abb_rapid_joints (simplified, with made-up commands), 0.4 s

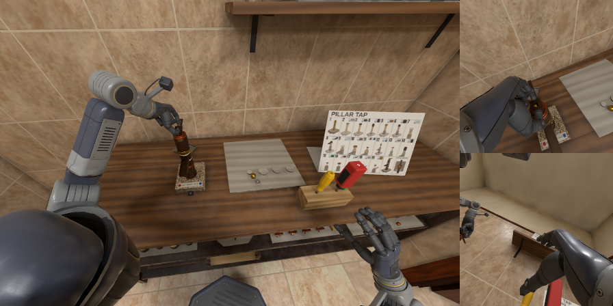R joints 84 -6 -34 87 127 -103 -97, 378 -236 175, 70 71 7, -12 2 99, 96, tips 15 -12 123, 21 106 124, 4 106 125, -13 107 122, -28 104 102. L joints 66 70 -44 104 62 -100 49, 489 342 286, 12 -34 -93, -90 -43 4, 12, tips 18 -28 107, 18 -65 108, 6 -45 63, -10 -43 56, -22 -42 51. Torso joints 548. Base. Head 18 44. Camera 111 26 614, 68 22 -70, 31 -95 0
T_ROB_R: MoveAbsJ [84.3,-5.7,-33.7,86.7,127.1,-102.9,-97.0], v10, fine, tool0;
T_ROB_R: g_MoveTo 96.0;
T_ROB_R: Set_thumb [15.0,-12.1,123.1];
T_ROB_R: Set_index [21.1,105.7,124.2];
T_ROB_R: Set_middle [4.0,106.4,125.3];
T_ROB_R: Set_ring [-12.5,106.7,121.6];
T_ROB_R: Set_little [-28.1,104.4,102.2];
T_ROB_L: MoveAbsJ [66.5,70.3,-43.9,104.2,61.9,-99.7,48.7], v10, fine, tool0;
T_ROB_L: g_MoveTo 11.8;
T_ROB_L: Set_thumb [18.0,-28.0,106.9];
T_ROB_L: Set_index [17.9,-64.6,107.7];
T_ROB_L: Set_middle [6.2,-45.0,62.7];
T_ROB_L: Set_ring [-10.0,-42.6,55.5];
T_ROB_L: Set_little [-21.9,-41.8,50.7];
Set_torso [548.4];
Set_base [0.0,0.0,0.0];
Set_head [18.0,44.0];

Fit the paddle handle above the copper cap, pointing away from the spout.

T_ROB_R: Set_thumb [14.9,-12.0,123.1];
T_ROB_R: Set_index [21.1,105.6,124.3];
T_ROB_R: Set_ring [-12.6,106.7,121.6];
T_ROB_L: MoveAbsJ [67.0,70.0,-43.8,104.8,62.0,-100.0,48.5], v10, fine, tool0;
T_ROB_L: g_MoveTo 0.0;
T_ROB_L: Set_thumb [18.5,-36.2,103.7];
T_ROB_L: Set_index [19.6,-54.9,102.8];
T_ROB_L: Set_middle [6.2,-44.7,63.1];
T_ROB_L: Set_ring [-10.6,-42.1,55.8];
T_ROB_L: Set_little [-21.5,-41.8,50.6];
Set_base [-0.1,0.1,0.0];
